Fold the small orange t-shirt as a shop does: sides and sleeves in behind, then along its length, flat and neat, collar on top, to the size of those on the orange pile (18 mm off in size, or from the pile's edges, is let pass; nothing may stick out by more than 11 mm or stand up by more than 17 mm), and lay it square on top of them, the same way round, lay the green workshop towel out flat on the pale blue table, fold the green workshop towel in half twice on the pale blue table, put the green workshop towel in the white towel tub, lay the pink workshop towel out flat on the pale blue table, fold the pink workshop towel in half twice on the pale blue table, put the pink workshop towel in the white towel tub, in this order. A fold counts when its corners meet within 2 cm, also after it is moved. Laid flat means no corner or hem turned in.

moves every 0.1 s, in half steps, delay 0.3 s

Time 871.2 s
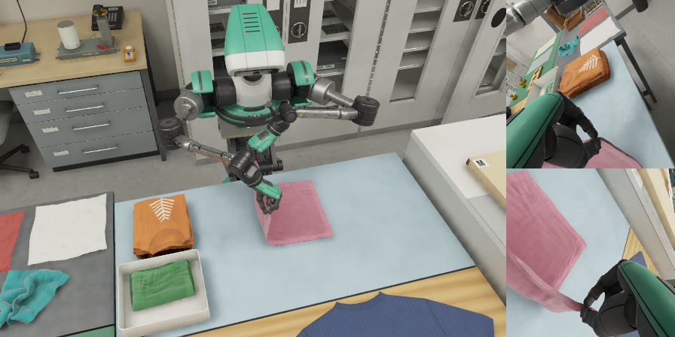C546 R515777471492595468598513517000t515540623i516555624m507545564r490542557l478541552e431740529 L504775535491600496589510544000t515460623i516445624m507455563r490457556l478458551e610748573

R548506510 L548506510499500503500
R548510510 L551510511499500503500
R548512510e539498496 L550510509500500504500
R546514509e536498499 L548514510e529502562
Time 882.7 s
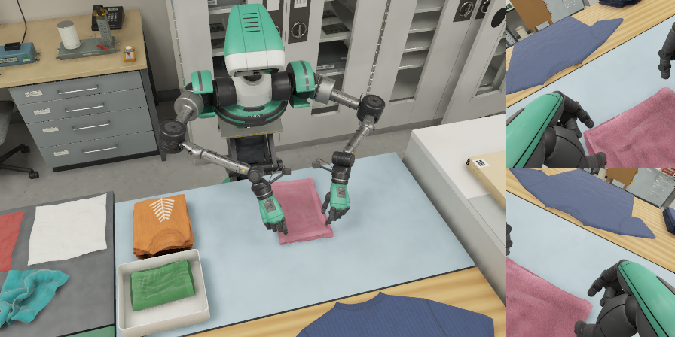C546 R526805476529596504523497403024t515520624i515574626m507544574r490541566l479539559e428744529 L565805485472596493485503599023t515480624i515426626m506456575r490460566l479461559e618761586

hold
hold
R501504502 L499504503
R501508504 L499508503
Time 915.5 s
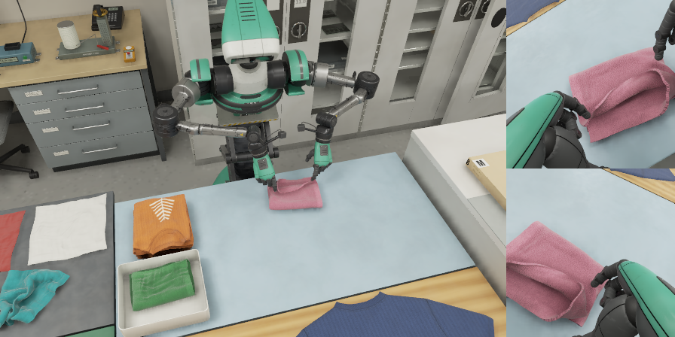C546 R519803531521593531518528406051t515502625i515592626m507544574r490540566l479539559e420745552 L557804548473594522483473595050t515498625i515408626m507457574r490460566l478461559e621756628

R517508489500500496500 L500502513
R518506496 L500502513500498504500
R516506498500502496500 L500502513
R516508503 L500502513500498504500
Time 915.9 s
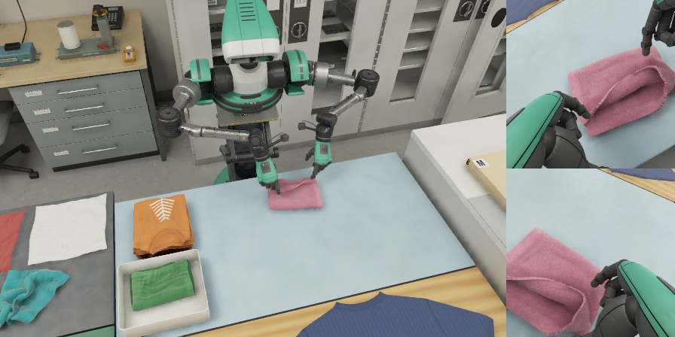C546 R523805528523592532518528406051t515502625i515592626m507544574r490540566l479539559e422747551 L557805551471593521483473595050t515498625i515408626m507457574r490460566l478461559e622756631

R515510505500502496500 L500500511500500504500
R513510506 L500500511500500504500
R510508505 L501500508
R508506504499500498500 L500500506499498503500
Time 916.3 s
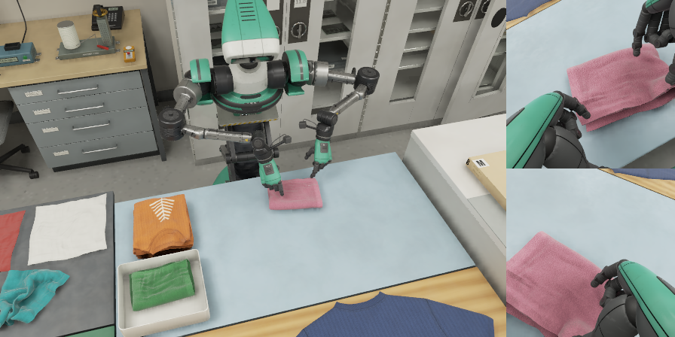C546 R526806529526591532518528406051t515502625i515592626m507544574r490540566l479539559e425748551 L557805553468593521483473595050t515498625i515408626m507457574r490460566l478461559e622755634

hold
hold
L498500501
hold
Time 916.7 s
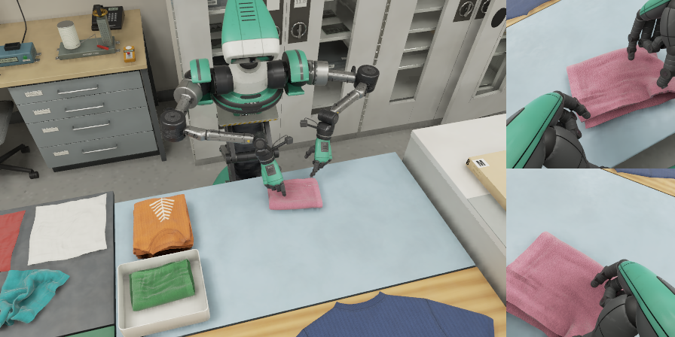C546 R528808529527591532518528406051t515502625i515592626m507544574r490540566l479539559e425749551 L557805554466592520482473595050t515498625i515408626m507457574r490460566l478461559e622754636

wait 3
R499500498 L499498498 B499500500
R498500494 L498498494 B497501500
R497498491 L498500490 B495502500
R498498488 L497500486 B493503500
R498498484 L498500482 B492503500
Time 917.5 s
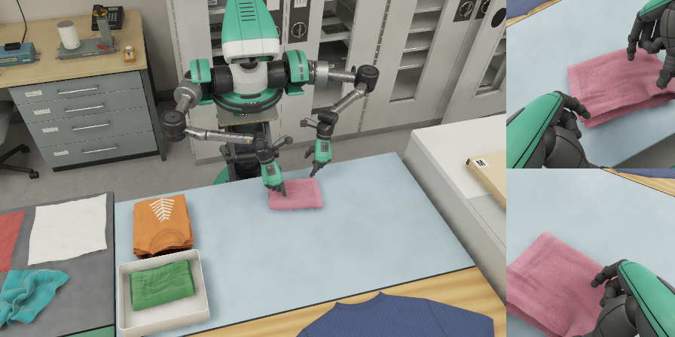C546 R528808529527591532518528406051t515502625i515592626m507544574r490540566l479539559e425749551 L557805554466592520483473595050t515498625i515408626m507457574r490460566l478461559e622755636

R497500480e502494499 L496498478 B490504500
R493498475 L495498476500500500500 B488505500
R492498473 L494498472 B486506500
R493498470 L494498472 B486506500
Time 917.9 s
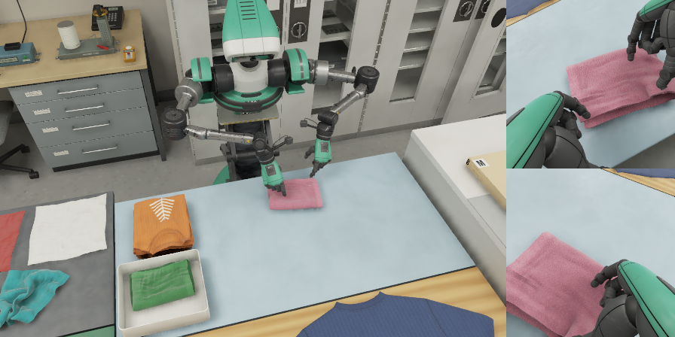C546 R528808529527591532518528406051t515502625i515592626m507544574r490540566l479539559e426749554 L557805554466592520482473595050t515498625i515408626m507457574r490460566l478461559e622756635

R495498470 L493498469 B485506500
R494500466 L492500467 B484506500
R492500467 L493500464 B484506500
R492498467 L493498469 B484506500
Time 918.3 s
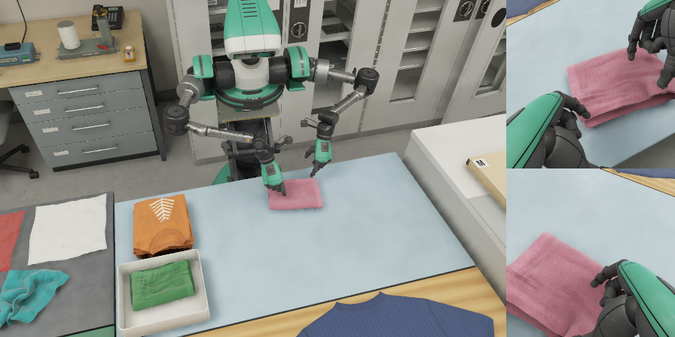C546 R528807529527591532518528406051t515502625i515592626m507544574r490540566l479539559e428749560 L557805554466592520483473595050t515498625i515408626m507457574r490460566l478461559e623758635

R493498469 L493498469 B484506500
R495500468 L492500467 B484506500
R493500470 L493500469 B485506500
R493500470 L494500472e490498474 B486506500
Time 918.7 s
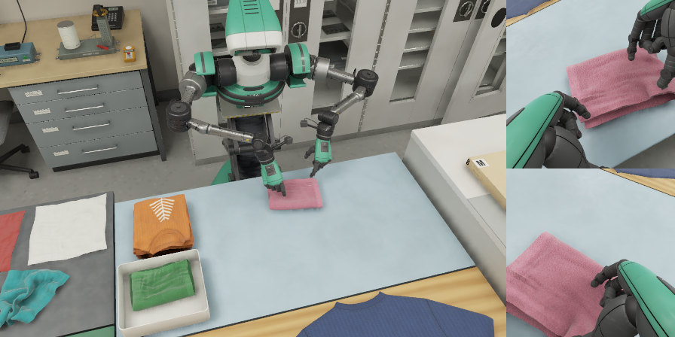C546 R528808529527591532518528406051t515502625i515592626m507544574r490540566l479539559e430750567 L557805554466592520483473595050t515498625i515408626m507457574r490460566l478461559e622760636

R494500472 L495500474 B488505500
R495498476 L496498478 B489504500
R495498481 L495500481 B491503500
R494500485e504494499 L496500484 B492503500
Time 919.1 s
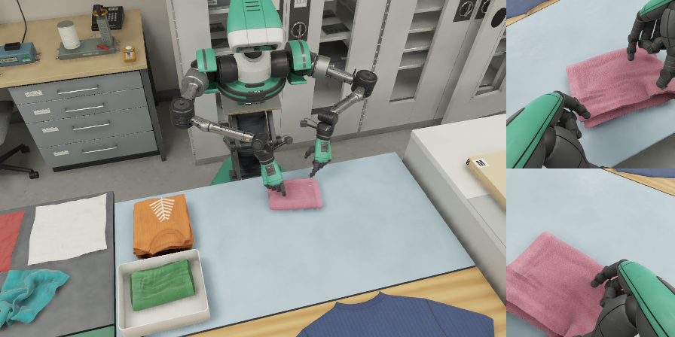C546 R528808529527591532518528406051t515502625i515592626m507544574r490540566l479539559e432751573 L557805554466592520483473595050t515498625i515408626m507457574r490460566l478461559e621760636

R498498490 L498498488 B495502500
R499500492 B496502500
L499500496
hold
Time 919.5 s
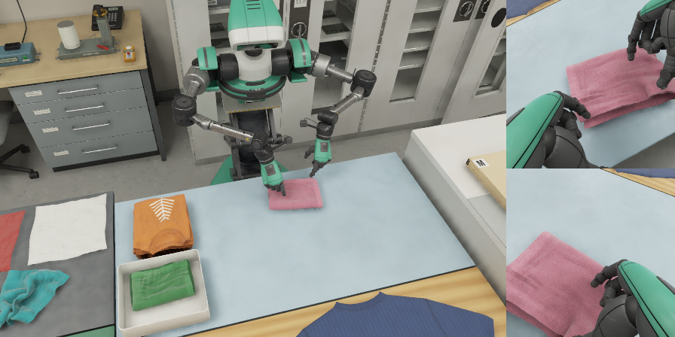C546 R528808529527591532518528406051t515502625i515592626m507544574r490540566l479539559e433750576 L557805554466592520483473595050t515498625i515408626m507457574r490460566l478461559e620761637

hold
hold
R497494503496500500500t500502500i500498500 L500496500496500500500t500499500i500502500
R496490508491502499500t500507500i500493500m500500498r500500499l500501499 L500494500491502499500t500493500i500507500m500500498r500500498l501500499
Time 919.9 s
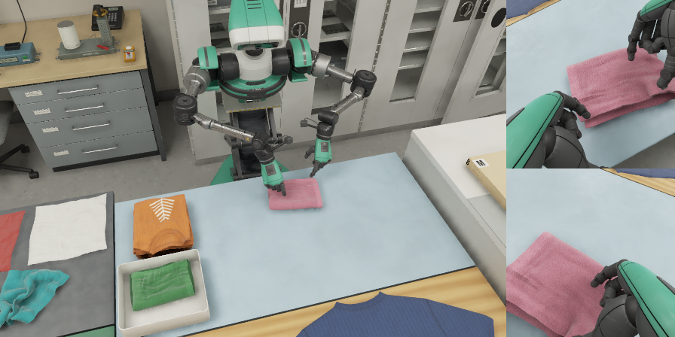C546 R528808529527591532518528406051t515502625i515592626m507544574r490540566l479539559e434750576 L557805554466592520483473595050t515498625i515408626m507457574r490460566l478461559e620761637

R493484515484502497500t500501500i500499500m499500500r499500500l500501500 L500490500484502497500t499500500i500501500m499500500r500500499l501500500
R490482519480504497500t500507500i500493500m500500499r500500499l500500499 L499490498480502497500t500494500i500506500m500500499r500500499l500500499
R489480521475504496500t500499500i500501500m500500501r500500501l500500501 L499490498473502497500t500500499i500499500m500500501r500500501l500500501
R489482521471504496500t500501500i500499500 L499492498471502498500i500501500
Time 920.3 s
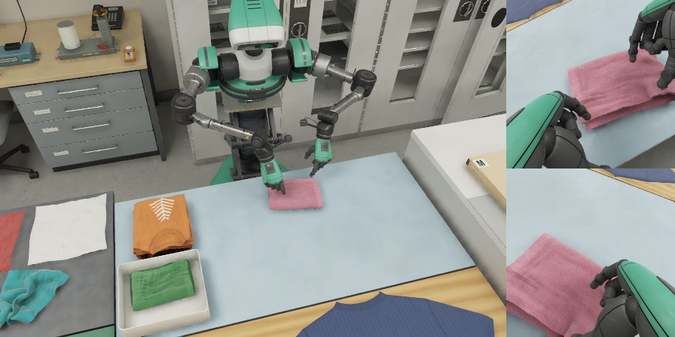C546 R527806530528592527518522404045t515506625i515587626m506544573r490540565l479539559e431749577 L557804554467593515483479596045t515494625i515413626m506457573r490460565l479461559e621761638

R489486523471504496500i500501500 L499494498471502498500t500499500i500502500
R490488525471504496500t500501500i500498500 L499494496471504496500i500502500
R489492523471504496500t500502500 L498498494471504496500t500494500i500504500
R489496523471504496500t500507500i500493500m500500498r500501498l501500498e477502508 L500500496471502496500t500498500i500501500
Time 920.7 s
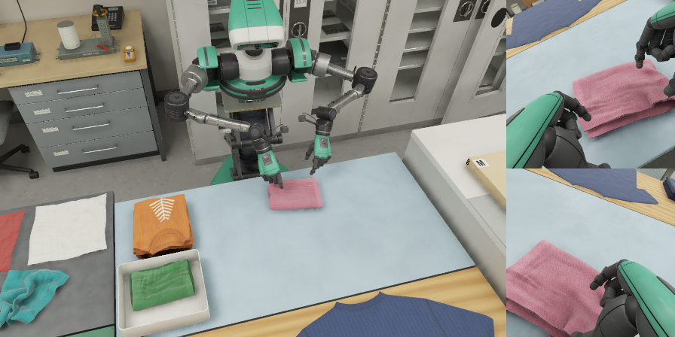C546 R525803534531595508515503401043t515507625i515586626m506544574r490540566l478539560e424748579 L557803553469595498484497599043t515494624i515414626m506457574r490460566l479461560e623761644

R491500522471502496500t500503500i500498500m500499500r500501500l501500500 L499502496471502498500t500497500i500503500
R492504524471502496500t500504500i500496500r500500499 L498502494471504498500t500491499i500510499m500500497r500500497l500500498
R490510525471504498500t500500499i500501500m500500501r500500501l500500501 L497506492471504498500t500499500i500501500m500499500r499500500l501500500
R489512523471504498500t500502500i500496500 L497510492471504496500t500492500i500507500m500500499r500500499l500500499
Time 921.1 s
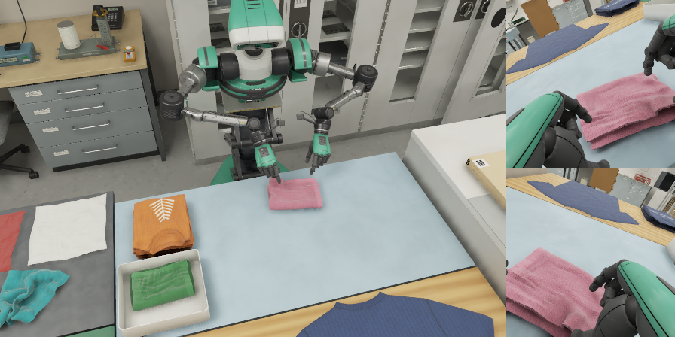C546 R523801538534593488513482402036t515511625i515581626m506544573r490541565l479539559e419748580 L556802551471593479487517598038t515490624i515417626m506457574r490460566l479461560e625762649

R491514522471504498500t501509499i501489498m500500498r500500498l500500498 L497512492469504497500t500502500i500497500m500500502r500500501l500500501
R492516520471504496500t500501500i500500499m499500500r500499500l500499500e502524499 L497514492470504498500t500501500i500499500
R494520517471504496500t500499500i500503500m500500501r500500501l500500501e510526498 L500516494471504498500t500502500r500500501
R497524514471504498500m500500501l500500501e512530498 L500520496471504498500t500501500
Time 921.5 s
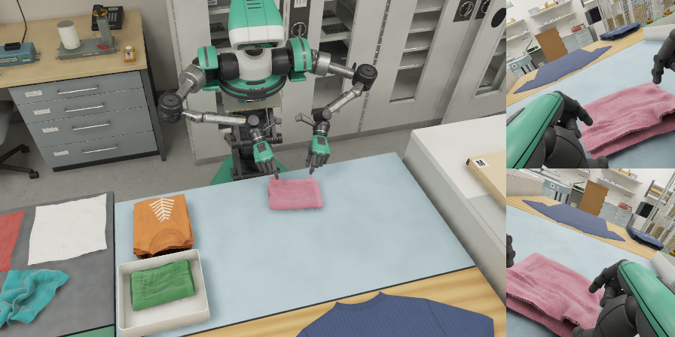C546 R522803542536588469510463408030t515515624i515576625m506544574r490541566l479539559e418753581 L556804548472588462490537592028t515483624i515424625m506456573r490460565l479461559e625764653

R499526509473502497500t500499500e515532499 L500524496473502497500
R500530504478500498500e513530500 L499528498478502498500
R499530498485500499500e511524500 L500526500484500497500
R499526498489502500500e510518498 L498522501489500498500
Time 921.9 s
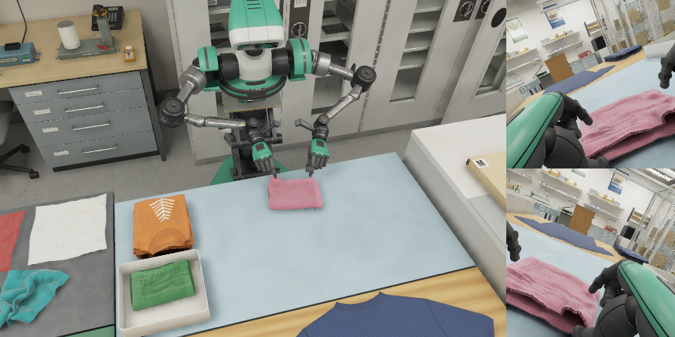C546 R521807544537579452507446416032t515514624i515579625m506543574r490540566l479539560e420759581 L556807547472580446493554584032t515486624i515421626m506456574r490460566l478461560e625769656

Re506510500
R500506500
hold
hold
